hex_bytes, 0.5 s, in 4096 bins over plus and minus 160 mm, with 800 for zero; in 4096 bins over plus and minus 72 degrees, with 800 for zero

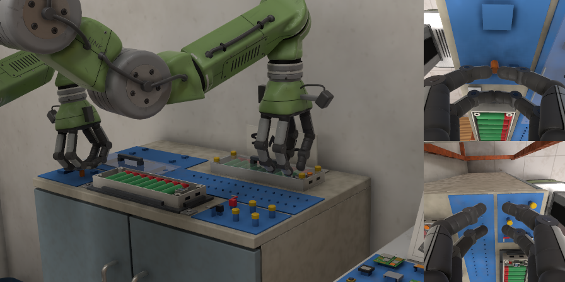R 116 337 1156, 0 100 0, -65 0 -76, 21, tips 18 -18 147, 18 18 147, -18 18 147, -18 -18 147. L -280 410 1412, 14 98 -11, 65 0 76, 5, tips 18 10 131, 18 -11 131, -18 -5 130, -18 7 130. Base. Camera 427, -1 24 97, 100 4 0

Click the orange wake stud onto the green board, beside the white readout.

800800800800800800D618008008008008008008008008008008008004B27FF6D4800800800FFF8007897C08008B178F8008AD79080075178E800800800
